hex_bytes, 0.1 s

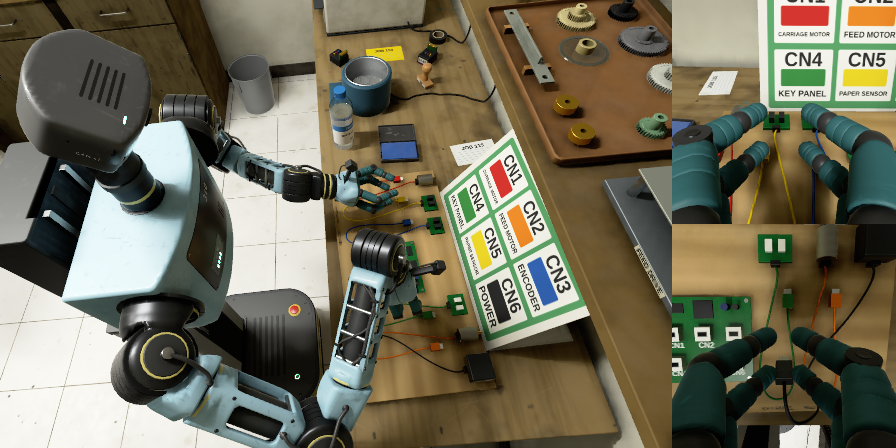R 93 752 265, 29 96 0, 10 -3 -99, 10, tips 19 -13 131, 19 13 131, -19 14 131, -19 -14 131. L 75 761 539, 96 28 9, 10 0 -100, 26, tips 19 21 131, 19 -21 131, -19 -21 131, -19 21 131. Base. Camera 879, -6 86 51, 100 7 0

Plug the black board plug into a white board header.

7D677383A7FB7367FFE93800800800800800800800800800800800800800800800800800800C44800800800800800800800800800800800800800800800
